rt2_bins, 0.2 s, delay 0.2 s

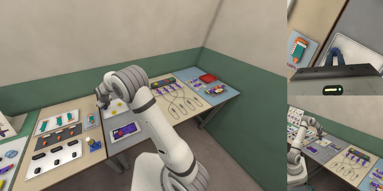R 454 526 823, 13 27 -96, 91 -41 1, 13. Base. Camera 5 159 1442, 71 8 -70, 11 -99 0

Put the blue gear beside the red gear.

0 127 128 130 128 128 128 254 128 128 128
